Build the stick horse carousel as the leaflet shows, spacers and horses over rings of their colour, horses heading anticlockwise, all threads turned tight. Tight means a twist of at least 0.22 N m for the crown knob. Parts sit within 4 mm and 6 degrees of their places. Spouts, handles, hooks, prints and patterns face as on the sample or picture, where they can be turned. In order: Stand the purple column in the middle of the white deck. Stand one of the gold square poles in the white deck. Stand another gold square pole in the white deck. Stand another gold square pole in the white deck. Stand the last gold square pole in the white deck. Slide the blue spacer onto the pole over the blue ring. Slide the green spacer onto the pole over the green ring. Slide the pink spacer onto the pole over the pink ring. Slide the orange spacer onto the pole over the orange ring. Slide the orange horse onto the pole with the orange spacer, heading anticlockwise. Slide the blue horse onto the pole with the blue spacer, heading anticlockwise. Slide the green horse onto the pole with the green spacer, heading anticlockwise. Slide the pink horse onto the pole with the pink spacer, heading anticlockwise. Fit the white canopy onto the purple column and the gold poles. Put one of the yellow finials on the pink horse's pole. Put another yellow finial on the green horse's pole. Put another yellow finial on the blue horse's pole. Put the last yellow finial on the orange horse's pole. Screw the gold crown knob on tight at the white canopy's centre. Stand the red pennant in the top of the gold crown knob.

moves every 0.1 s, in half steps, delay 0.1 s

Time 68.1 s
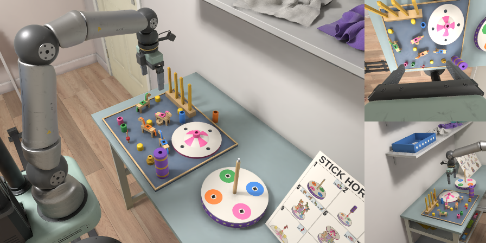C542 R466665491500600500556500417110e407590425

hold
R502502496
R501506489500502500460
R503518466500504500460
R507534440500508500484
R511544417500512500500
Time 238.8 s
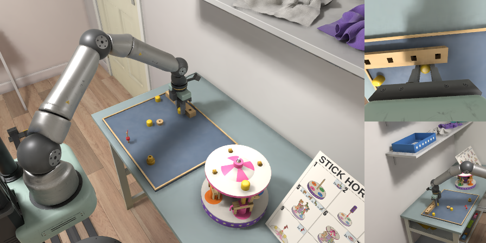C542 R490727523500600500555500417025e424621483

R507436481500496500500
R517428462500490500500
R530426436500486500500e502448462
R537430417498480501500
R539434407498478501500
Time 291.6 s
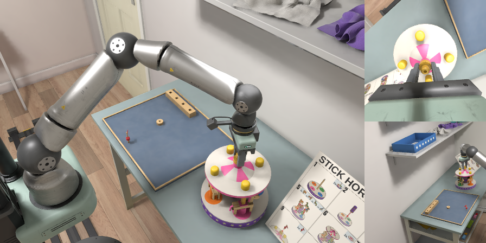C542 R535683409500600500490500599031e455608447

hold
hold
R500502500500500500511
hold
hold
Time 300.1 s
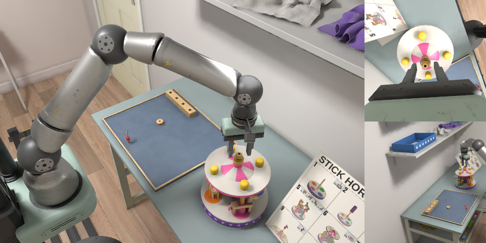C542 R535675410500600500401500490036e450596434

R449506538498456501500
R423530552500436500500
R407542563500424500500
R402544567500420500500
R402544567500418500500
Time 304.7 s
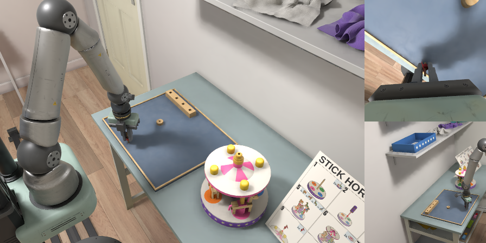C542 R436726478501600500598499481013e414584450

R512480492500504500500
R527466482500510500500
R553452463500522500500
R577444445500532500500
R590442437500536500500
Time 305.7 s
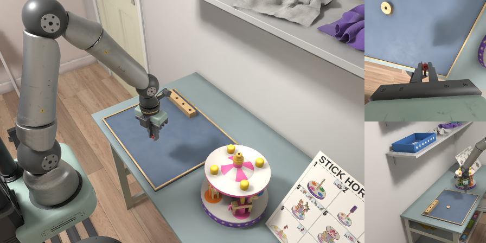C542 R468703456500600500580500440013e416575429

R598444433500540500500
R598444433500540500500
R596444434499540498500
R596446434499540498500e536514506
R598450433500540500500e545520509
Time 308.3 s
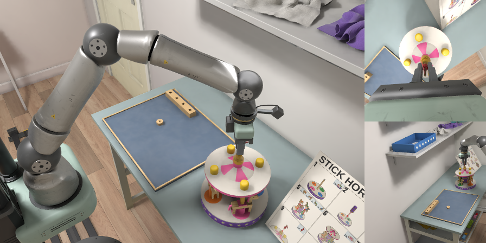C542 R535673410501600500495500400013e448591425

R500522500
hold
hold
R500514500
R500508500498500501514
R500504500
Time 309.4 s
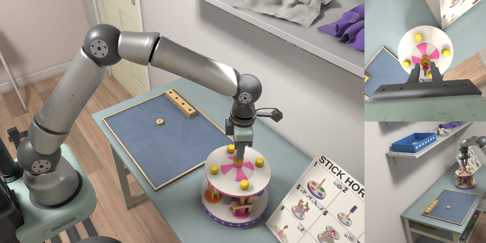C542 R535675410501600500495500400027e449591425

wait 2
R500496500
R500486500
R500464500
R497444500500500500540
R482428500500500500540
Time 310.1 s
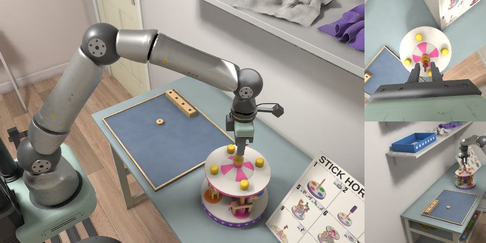C542 R535670410501600500495500400027e448590424

R463420497500500500540
R444424495
R436438496
R451460497
R472482498
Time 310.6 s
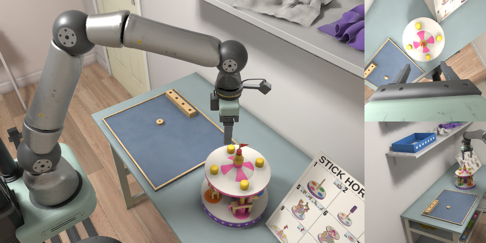C542 R523651409502600500495500400080e434581421

R489494499
hold
R500498500
hold
hold
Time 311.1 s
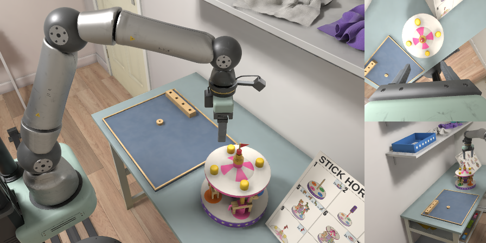C542 R520649409501600500495500400080e430579420

hold
hold
hold
hold
hold
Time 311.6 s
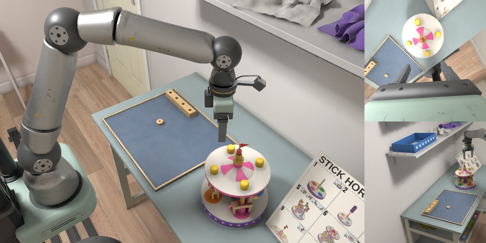C542 R520649409501600500495500400080e430579420

done
